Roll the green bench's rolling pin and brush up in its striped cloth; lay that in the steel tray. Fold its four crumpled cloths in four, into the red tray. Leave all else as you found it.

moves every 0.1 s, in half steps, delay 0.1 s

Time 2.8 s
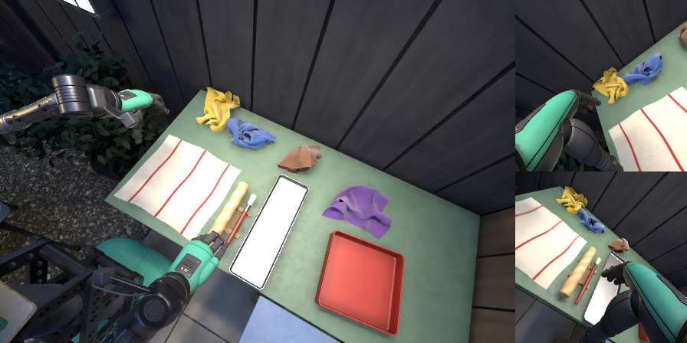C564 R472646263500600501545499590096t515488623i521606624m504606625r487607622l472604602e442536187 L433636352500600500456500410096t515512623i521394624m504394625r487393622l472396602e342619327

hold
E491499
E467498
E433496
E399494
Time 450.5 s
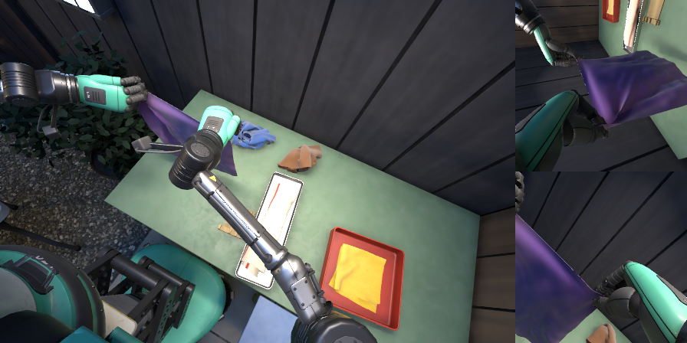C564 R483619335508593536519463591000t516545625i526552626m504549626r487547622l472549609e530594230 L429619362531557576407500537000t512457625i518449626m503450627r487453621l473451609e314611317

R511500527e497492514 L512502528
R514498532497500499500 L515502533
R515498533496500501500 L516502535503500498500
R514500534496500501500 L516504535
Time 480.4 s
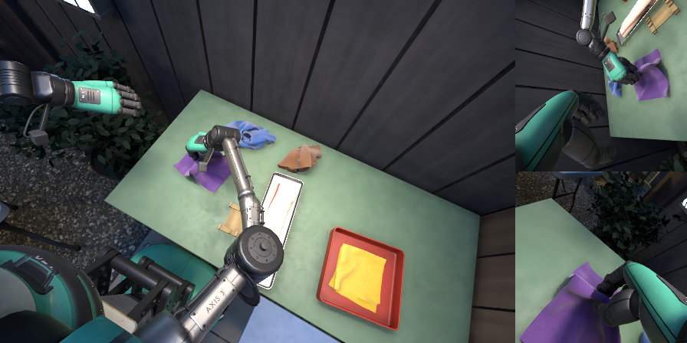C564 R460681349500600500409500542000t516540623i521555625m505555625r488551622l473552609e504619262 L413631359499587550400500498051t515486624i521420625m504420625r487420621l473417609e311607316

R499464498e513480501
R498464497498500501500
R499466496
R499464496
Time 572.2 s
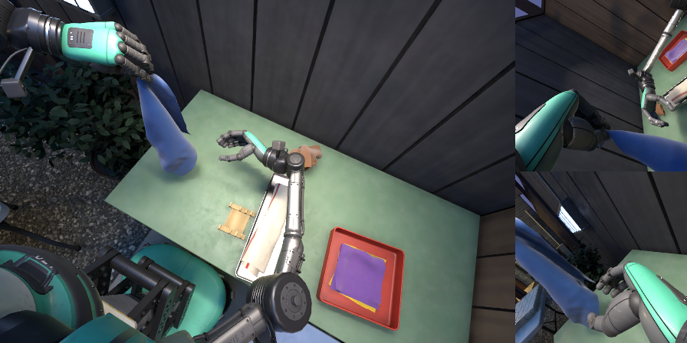C564 R482649341405529487487500599041t515519624i521575625m504575625r488576622l473578609e516623242 L445591351548582532412542523000t513459624i521451625m504452626r487453622l472451609e328600329

R491502501501504502500 L496500498500528500500
R489502502500506500500 L496498498500528500500
R491500501500506500500 L496498498500528500500
R490500500499504503500 L495498496500528500500
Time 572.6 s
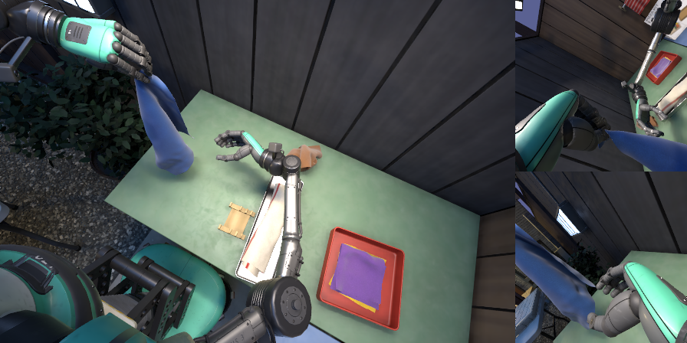C564 R480650342404528490490500599041t515519624i521575625m504575625r488576622l473578609e516624241 L444591350553582522418543538000t513459624i521452625m504452626r487453622l472451609e331602330

R491500501499504503500 L495498496500528500500
R489502502500504500500 L496498498500528500500
R491500501500506500500 L497498499500528500500
R490502500 L496498498500528500500
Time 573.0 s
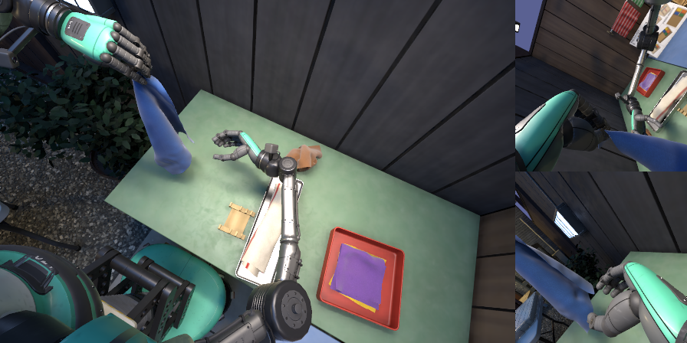C564 R478650342404527494493500600041t515519624i521575625m504575625r488576622l473578609e516625239 L443590349557582510429543555000t513459624i521452625m504452626r487453622l472451609e336604331

R493500500501504502500 L496498498499526503500
R491500501501504502500 L496498498499522503500
R493500500 L498498497500518500500e516492506
R496500501500502500500 L499498498500512500500
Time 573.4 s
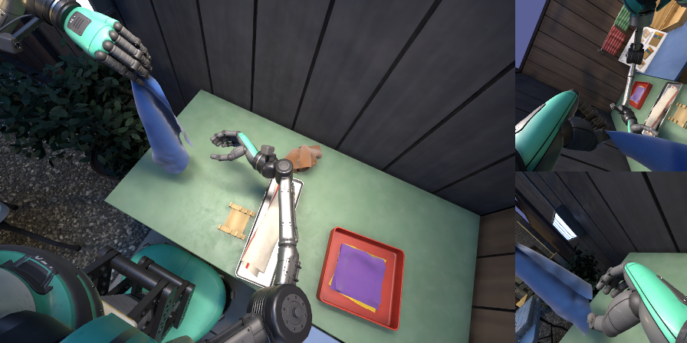C564 R476650343404526496496499600041t515519624i521575625m504575625r488576622l473578609e516626238 L442590348557582500439542567000t513459624i521452625m504452626r487453622l472451609e342605333

R497500499 L497498499500506500500
hold
L500500500
hold
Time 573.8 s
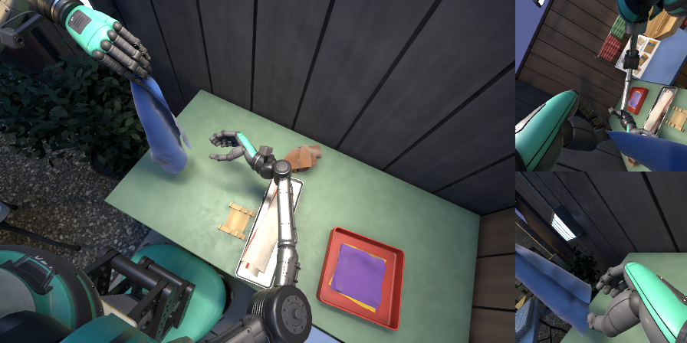C564 R475650343403526498497499600041t515519624i521575625m504575625r488576622l473578609e516626237 L442590348557582496444543571000t513459624i521452625m504452626r487453622l472451609e343604334

hold
hold
hold
hold
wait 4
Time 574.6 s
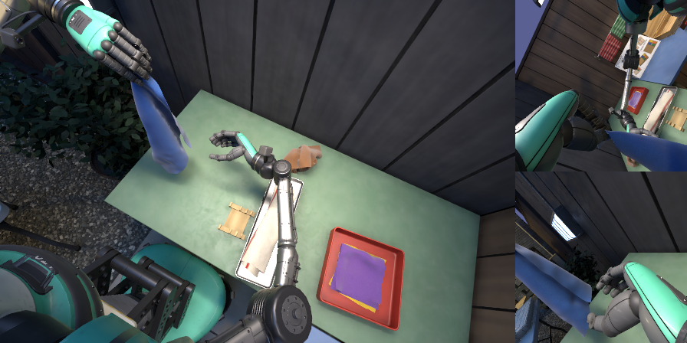C564 R475650343403526498497499600041t515519624i521575625m504575625r488576622l473578609e516626237 L442590348557582496444543571000t513459624i521452625m504452626r487453622l472451609e343604334

hold
hold
hold
hold
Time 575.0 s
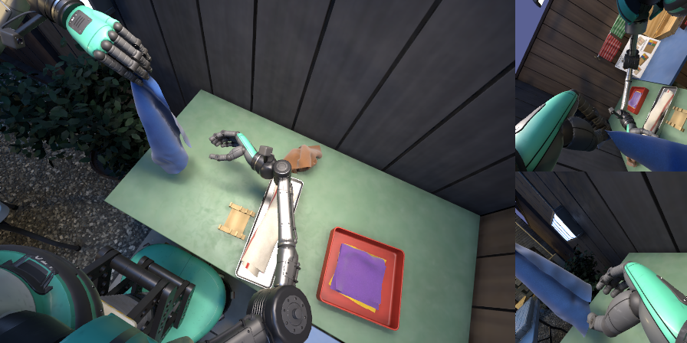C564 R475650343403526498497499600041t515519624i521575625m504575625r488576622l473578609e516626237 L442590348557582496444543571000t513459624i521452625m504452626r487453622l472451609e343604334

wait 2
R496500501500502500500t500502500i500499500r500498500l500497500
R491500501500506500500t500507499i500496499m500498500
R484502501500510500500t500502500i500498500m500499500
R478504503500514500500t500507499i500496500m500498500
R473504506498516501500t500497500i500501500m500499500
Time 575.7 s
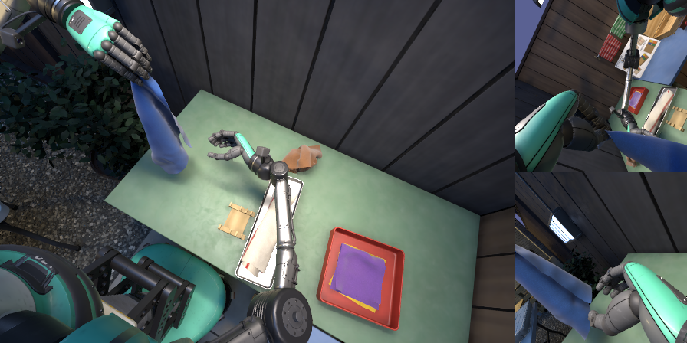C564 R474650343403526501501499600035t515523624i521572625m504574625r488574622l473576609e516627235 L442590348557582496444543571000t513459624i521452625m504452626r487453622l472451609e343604334

R470504506498518501500i500501500
R468504507500520500500t500496501
R468506507499520498500
R468506507500520500500e506498491
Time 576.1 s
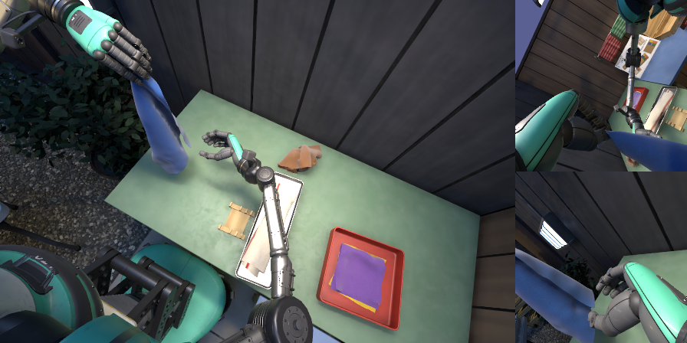C564 R468651345404526513514500599037t515521624i521573625m504573625r488574622l473575609e517628232 L442590348557582496444543571000t513459624i521452625m504452626r487453622l472451609e343604334

R470504509500518500500e505496494
R471504510500516500500
R469504511500512500500
R469508511500512500500
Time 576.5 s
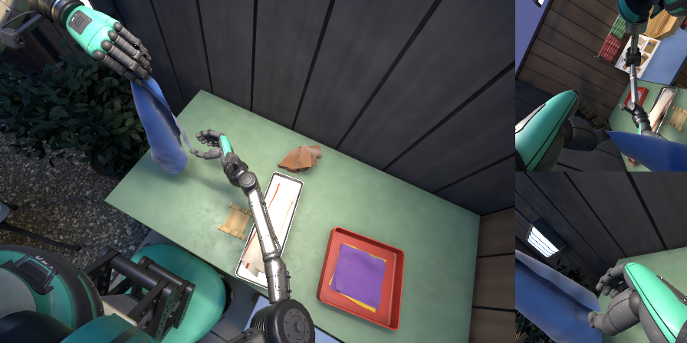C564 R462653348407526525526500596037t515521624i521573625m504573625r488574622l473575609e517628230 L442590348557582496444543571000t513459624i521452625m504452626r487453622l472451609e343604334

R469506511500510500500
R473506511500510500500
R477504509500508500500
R483506507500506500500
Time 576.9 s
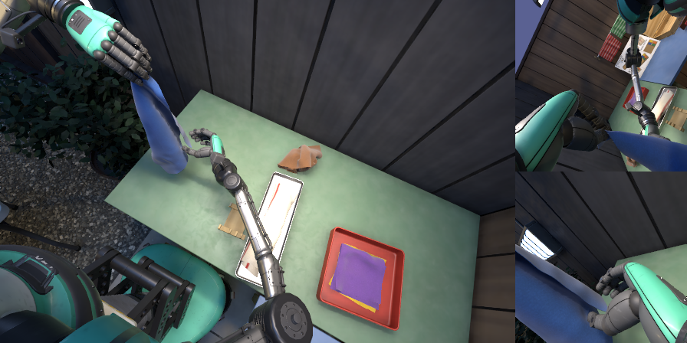C564 R456654350409526532534500594037t515521625i521573625m504573625r488574622l473575609e517628233 L442590348557582496444543571000t513459624i521452625m504452626r487453622l472451609e343604334

R488504503500504500500
R494500502500504500500
hold
hold
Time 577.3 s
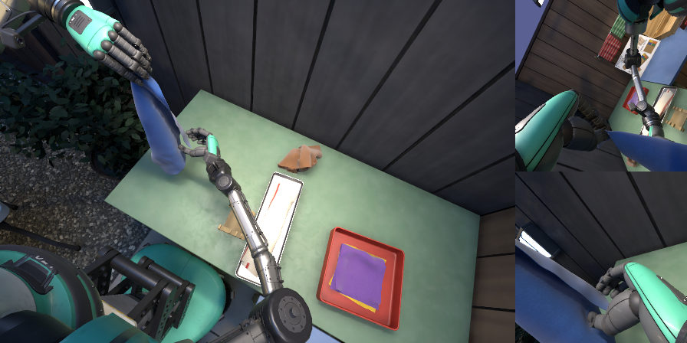C564 R453655351410525536537500593037t515521625i521573625m504573625r488574622l473575609e517627234 L442590348557582496444543571000t513459624i521452625m504452626r487453622l472451609e343604334

R500500500
hold
hold
hold
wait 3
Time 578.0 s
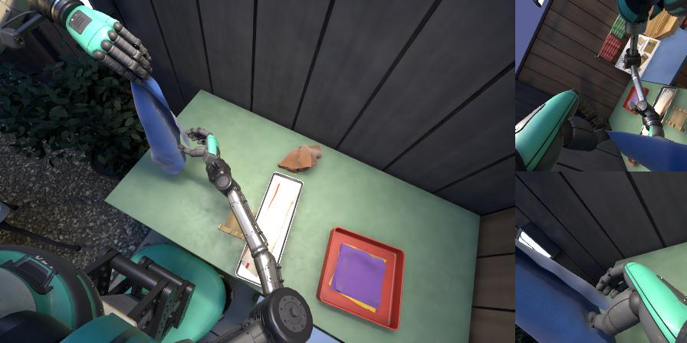C564 R453655352410526536537500593037t515521625i521573625m504573625r488574622l473575609e517627234 L442590348557582496444543571000t513459624i521452625m504452626r487453622l472451609e343604334

hold
R497498502t500502500i500499500m500499500r500499500l500498500
R495498503t500506500i500496500m500495500r500495500l500494500
R495496503
R495498503t500505500i500496500m500495500r500495500l500495500
Rt500504500i500495500m500495500r500495500l500495500
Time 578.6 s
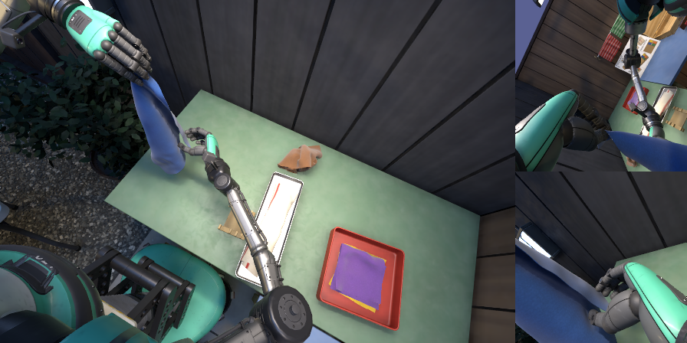C564 R452655352410526536537500593029t515525625i521570625m504569625r488570622l473571609e517627235 L442590348557582496444543571000t513459624i521452625m504452626r487453622l472451609e343604334

Rt500504500r500495500
Rt500504500i500495500m500495500r500495500l500496500
Rt500504500i500495500m500495500r500495500l500496500
Rt499505500i500495500m500495500r500495500l500496500
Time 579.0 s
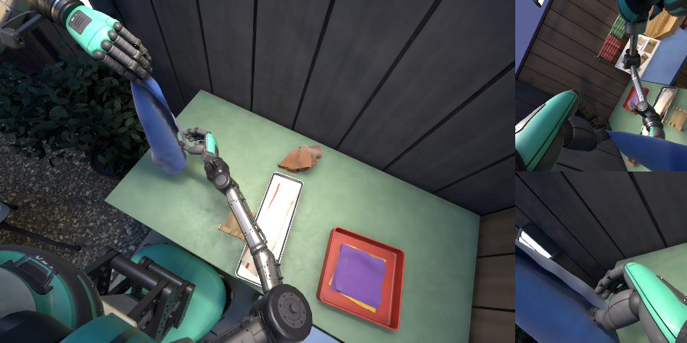C564 R452654352410526536537500593019t516530625i521565625m504563625r488564622l473565609e516627236 L442590348557582496444543571000t513459624i521452625m504452626r487453622l472451609e343604334

Rt499505500i500495500m500495500r500495500l500496500
Rt500505500i500495500m500495500r500495500l500496500
Rt500505500i500495500m500495500r500495500l500496500
Rt500505500i500495500m500495500r500495500l500496500
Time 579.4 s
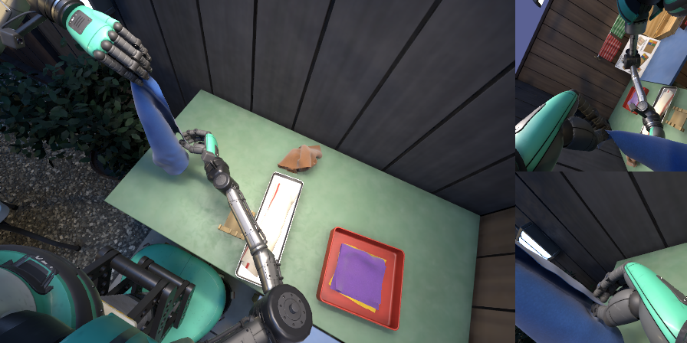C564 R452654352410526536537500593007t515536625i521558625m504557625r488558622l473560609e516627236 L442590348557582496444543571000t513459624i521452625m504452626r487453622l472451609e343604334

Rt500505500i500495500m500495500r500495500l500496500
Rt500506500i500494500m500495500r500495500l500496500
Rt500507499i500494499m500494499r500495500l500496500
Rt500507499i500492498m500494499r500496500l500496500
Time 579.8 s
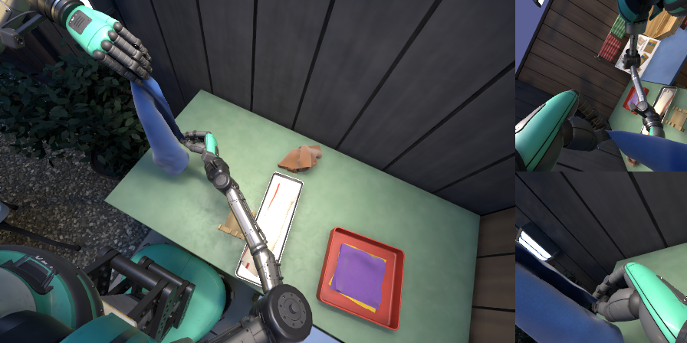C564 R452654352410526536537500593000t515539625i521554626m504552626r488551622l473555609e516627236 L442590348557582496444543571000t513459624i521452625m504452626r487453622l472451609e343604334

Rt501512496i499492497m500496498l500495500
Rt502521492i498488495m501494496
Rt503528489i498485494m501492495
hold
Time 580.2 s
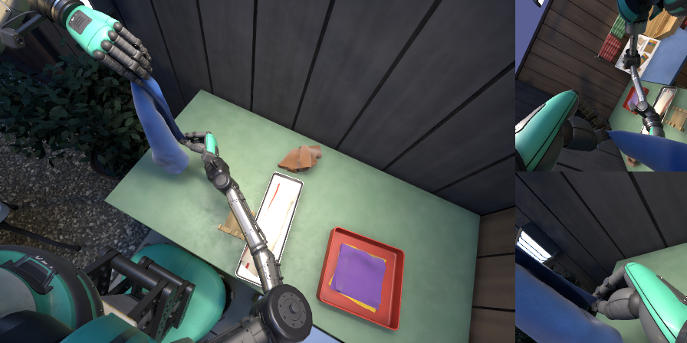C564 R452654352410526536537500593000t514539626i521552626m504552627r488547622l473550609e516627236 L442590348557582496444543571000t513459624i521452625m504452626r487453622l472451609e343604334

hold
hold
hold
Rm501491496
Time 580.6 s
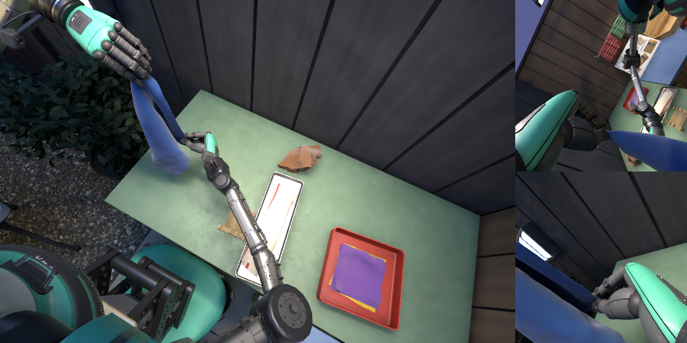C564 R452654352410525536537500593000t514541626i524551626m504552626r488547622l473549609e516627236 L442590348557582496444543571000t513459624i521452625m504452626r487453622l472451609e343604334

hold
hold
R503498498501496497500 L497498499503500501500
R508496497499492496500 L494500502504498499500
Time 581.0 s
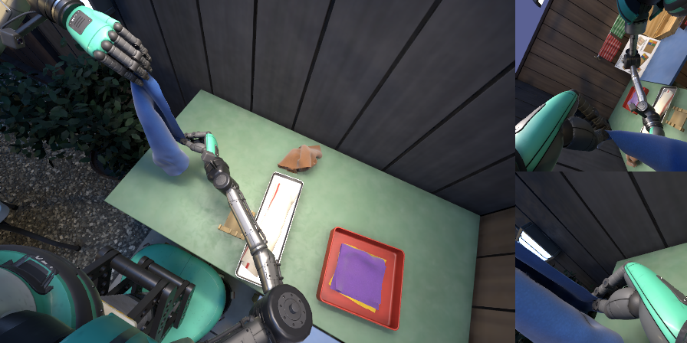C564 R452654352410525536537500593000t514541626i524551626m504552627r488547622l473549609e516627236 L442590348557582496444543571000t513459624i521452625m504452626r487453622l472451609e343604334

R514494495500488493500 L492500506506494498500
R518492495502484492500 L490502507507494500500
R523490494502480489500 L487504509510492500500
R524488493503478486500 L485504510512492499500
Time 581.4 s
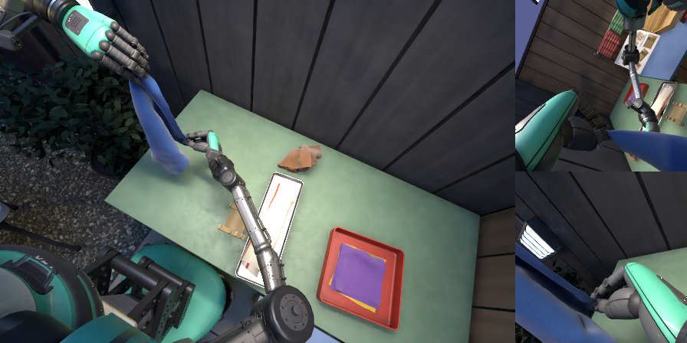C564 R454654352409529530531499595000t514541625i524550626m504552627r488547622l473549609e517626235 L441590349558582500442541571000t513459624i521452625m504452626r487453622l472451609e341604333

R525484495503476486500 L485506510512490499500
R525484495503476486500m500490495 L487506509512490499500
R525484495503476486500 L487508509512490499500
R525482495503476486500e505478518 L485508510512492499500
